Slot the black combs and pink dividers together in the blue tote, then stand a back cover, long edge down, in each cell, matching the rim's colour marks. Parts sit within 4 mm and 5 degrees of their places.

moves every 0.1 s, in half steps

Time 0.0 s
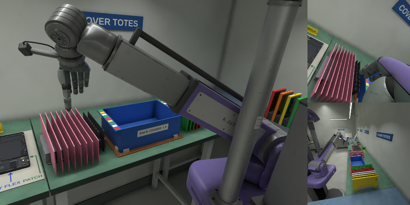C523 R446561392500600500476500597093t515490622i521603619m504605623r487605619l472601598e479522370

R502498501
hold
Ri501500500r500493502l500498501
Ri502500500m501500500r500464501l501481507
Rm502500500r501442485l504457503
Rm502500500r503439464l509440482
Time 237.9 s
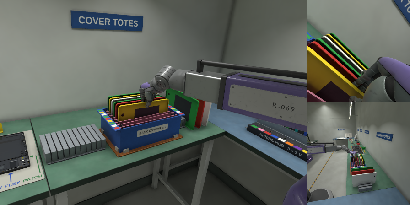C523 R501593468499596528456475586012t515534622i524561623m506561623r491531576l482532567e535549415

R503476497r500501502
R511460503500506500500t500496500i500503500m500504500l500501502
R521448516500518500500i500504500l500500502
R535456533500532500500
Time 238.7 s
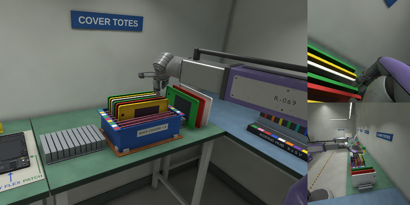C523 R515584482510596525497475597019t515530622i524565623m506565623r491532578l482532570e532541423

R563498565500558500500
R560498564499558499500
R561498566499558499500
R563498565500558497500
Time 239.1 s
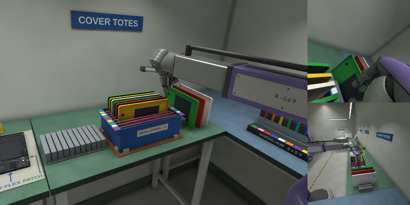C523 R527583494519597518535476591019t515530622i524565623m506565623r491532578l482532570e528541438

R563498565500558497500
R563498565499558499500
R564498566500558500500
R560502562500554500500
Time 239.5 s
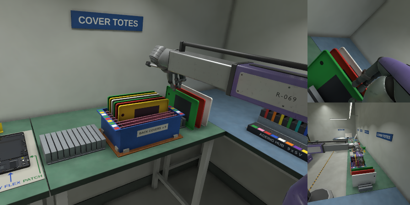C523 R540583507525597509567477570019t515530622i524565623m506565623r491532578l482532570e526540458

R556510557499550499500
R543518544499538499500
R526528527499524499500
R513524510
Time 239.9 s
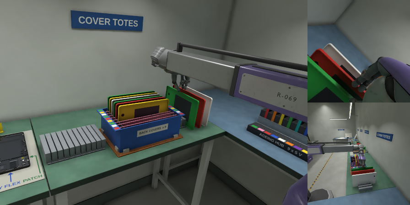C523 R547588515526596502582477553019t515530622i524565623m506565623r491532578l482532570e527544474

R506514500
hold
hold
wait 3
R500498497
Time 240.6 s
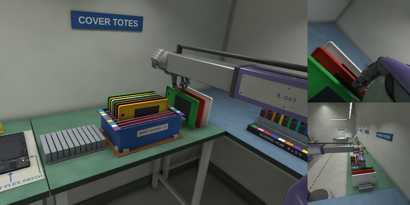C523 R547589515527596502582477553019t515530622i524565623m506565623r491532578l482532570e527545475

hold
hold
hold
R504502496
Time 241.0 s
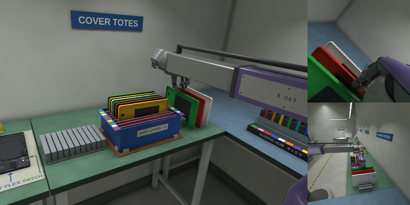C523 R547589514527596502582477553019t515530622i524565623m506565623r491532578l482532570e527545475

R506508494
R506514494
R504516496t500502500i500496499m500499500
R503516497t500506500i500493499m500495500
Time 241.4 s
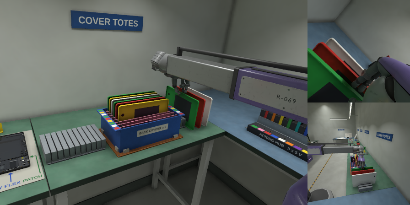C523 R547592514527596502582477553017t515531622i524563623m506564623r491532578l482532570e527548474

R501514499
Rt500505500i500498500m500495500
Rt500504500i500498499m500495500
R503498500t500504500i500495499m500495500
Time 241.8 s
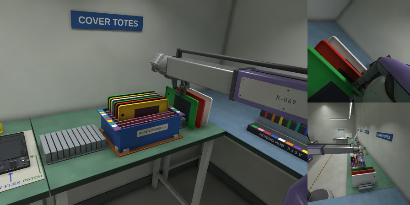C523 R547594514527596502582477553005t515538622i524558622m506558623r491532578l482532570e527550474

Rt500504500i500497499m500495500
Rt500504500i499502501m500495500
Rt500499500i499500500m500499500
Ri500497499
hold
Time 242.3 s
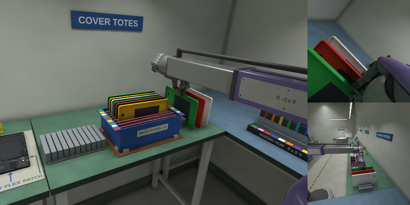C523 R547594514527596502582477553002t515538622i524556621m507555623r491532578l482532570e527550474

Ri500497499
Rt501506498i499501500m500497499
Rt502512496i499498500m499494498r500499497l501500498
Rt502517493i498495498m499492496r500499496l502499496
R501490499t502516493i498493497m499491495r500499496
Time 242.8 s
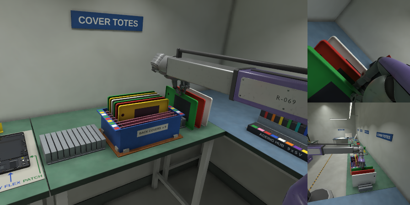C523 R547594514527596502582477553000t515541621i523554621m506554623r491531576l482532568e527550474

R501476499501500499500i499493498r500499496l502499496
R501454499503500497500t501514494r500499496l501499496
R504426501504502496500r500499496l501499496
R508402503r500499496l501499496
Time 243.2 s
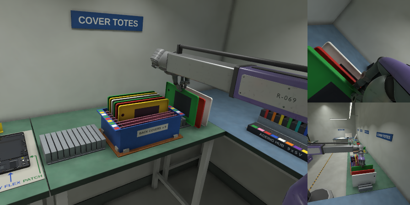C523 R547586514528596503581474552000t515541621i524553621m506553622r492530572l483530563e527543474

R510388504501500499500r500499496l501500497
R508384503m499492496r500499496
R504382501r500499496l500501498
R500382497500498500500
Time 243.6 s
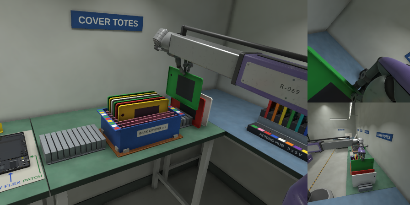C523 R549563515529596504581474552000t515541621i524553621m506553622r492529568l484530559e528524474

R493390487501490499500r500500496l500501498
R481412471501478499500
R461452449500460500500
R449486433500446500500r500500497
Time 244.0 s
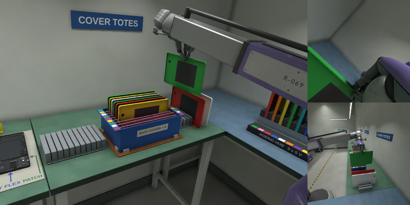C523 R544546510528596508573473563000t515541621i524553621m506553622r492529566l483531557e527509465

R442500426500438500500
R444502426500438500500
R443504427501440501500
R444504429501440501500
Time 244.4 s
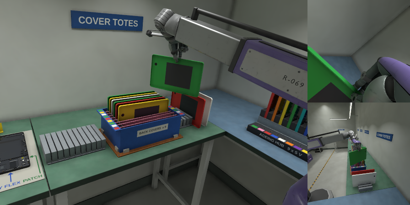C523 R532547496523595519540473588000t515541621i524553621m506553622r492528564l483531557e529510441

R443502427499438501500
R444502426499438501500
R444502429500440503500
R444502429500438503500
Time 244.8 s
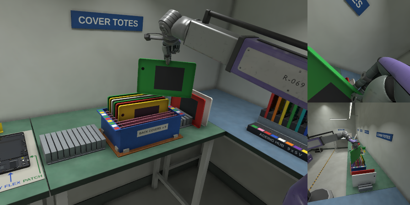C523 R520548481513595527500473596000t515541621i524553621m506553622r492528564l483531557e534512423

R446500430499438501500
R447502431499440501500
R450502437499444501500
R460502447500454503500
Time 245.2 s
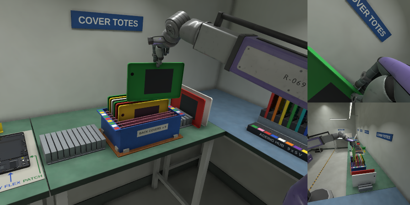C523 R508548468502595530462473588000t515541621i524553621m506553622r492528564l483531557e539513413

R472500463500468503500
R483500477499480501500
R493498490499490501500t500513494
hold
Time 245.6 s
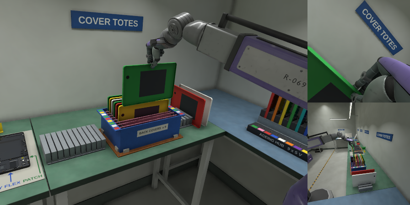C523 R503548462496595530448473581000t515541621i524553621m506553622r492528564l483531557e541513410

hold
R503498500499500501500
hold
R503504503
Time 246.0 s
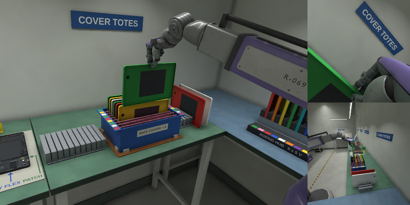C523 R503548462496596529448473581000t514540621i524553621m506553622r492528564l483531557e541513410

R504516504499504501500
R504532507499506501500
R501546507
R500558506
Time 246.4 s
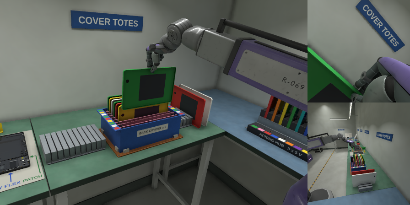C523 R503554464496596529450473582000t514540621i524553621m506553622r492528564l483531557e541518411

R499562504
R500554503
R501540501
R503530500
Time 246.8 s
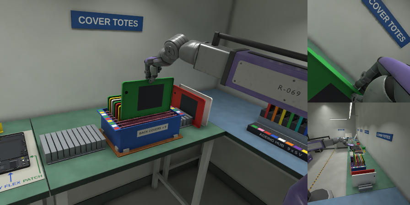C523 R503566464496596529450473582000t514540621i524553621m506553622r492528564l483531557e540527411

R503522500
R503516500
R503506500
hold
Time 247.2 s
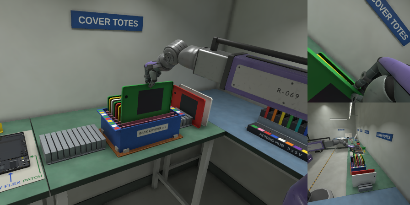C523 R503570464496596529450473582000t514540621i524553621m506553622r492528564l483531557e540530411

hold
R504512499
R504530499499502499500
R501552499499508499500
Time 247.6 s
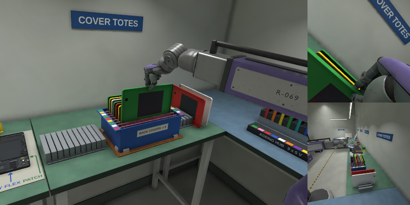C523 R503574464497596528451474583000t514540621i524553621m506553622r492528564l483531557e540533411

R501564499500510500500
R501568499500510500500
R504560499500508500500
R503550500
